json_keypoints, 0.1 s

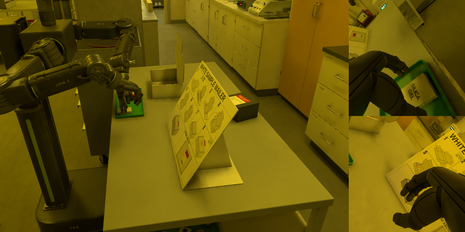R 381 -420 156, 8 3 -100, 90 42 9, 28, tips 12 19 104, 20 60 105, 5 59 105, -8 34 56, -18 33 50. L 338 -192 32, 0 0 -100, -10 100 0, 66, tips 13 0 104, 20 -78 105, 6 -79 105, -8 -34 55, -18 -33 50. Base. Camera 404 -1365 621, 12 86 -49, 99 -15 -2
{"right": {"points": [371.1, -424.0, 275.4, 359.1, -430.4, 153.8, 402.9, -410.2, 158.0], "thumb": [12.4, 18.6, 104.4], "index": [20.0, 60.0, 105.0], "middle": [5.4, 59.3, 105.1], "ring": [-8.1, 33.9, 55.7], "little": [-18.1, 32.7, 49.9]}, "left": {"points": [337.8, -191.9, 151.9, 334.1, -149.3, 31.8, 342.3, -234.7, 31.9], "thumb": [12.7, -0.1, 104.3], "index": [19.7, -78.4, 105.3], "middle": [5.5, -78.6, 105.3], "ring": [-8.4, -33.9, 55.1], "little": [-18.3, -33.2, 50.1]}, "base": [0.0, 0.0, 0.000]}

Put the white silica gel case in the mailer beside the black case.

{"right": {"points": [371.0, -423.8, 275.5, 358.9, -430.3, 153.8, 403.1, -409.9, 158.1], "thumb": [12.2, 18.8, 104.3], "middle": [5.4, 59.5, 105.1], "ring": [-8.2, 34.3, 55.4], "little": [-17.6, 32.8, 49.1]}, "left": {"points": [336.6, -191.5, 145.2, 333.5, -148.6, 25.3, 340.3, -234.3, 25.2], "thumb": [12.8, 0.0, 104.3], "index": [19.7, -78.1, 105.3], "middle": [5.5, -77.9, 105.4], "ring": [-8.7, -34.2, 54.3], "little": [-18.2, -33.3, 50.1]}, "base": [0.0, -0.1, 0.000]}
